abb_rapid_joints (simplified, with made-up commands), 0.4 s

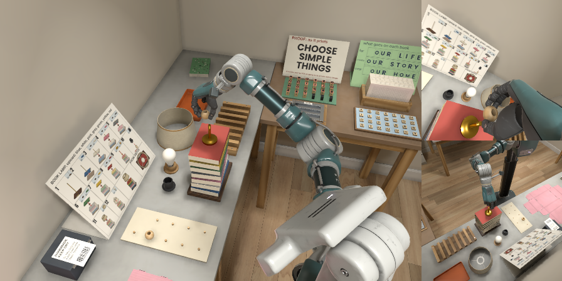R joints 64 68 -32 77 72 -83 -1, 579 -486 348, 0 0 -100, 100 2 0, 24, tips 15 26 124, 24 64 125, 6 66 126, -10 43 56, -22 41 51. Torso joints 717. Base. Camera 103 239 1054, 38 -61 -69, -85 -52 -1
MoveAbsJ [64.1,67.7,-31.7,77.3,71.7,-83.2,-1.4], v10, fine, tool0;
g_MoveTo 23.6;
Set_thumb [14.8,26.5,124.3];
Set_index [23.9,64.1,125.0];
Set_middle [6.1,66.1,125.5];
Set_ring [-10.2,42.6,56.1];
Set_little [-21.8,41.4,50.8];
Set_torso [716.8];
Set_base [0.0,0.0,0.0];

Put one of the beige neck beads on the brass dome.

MoveAbsJ [61.1,70.8,-30.9,74.7,71.3,-80.2,-0.7], v150, fine, tool0;
g_MoveTo 8.3;
Set_thumb [15.3,36.6,122.2];
Set_index [23.3,59.9,124.0];
Set_middle [5.7,60.0,123.5];
Set_ring [-10.4,42.9,56.0];
Set_little [-21.4,41.4,50.7];
Set_base [0.0,-0.1,0.0];
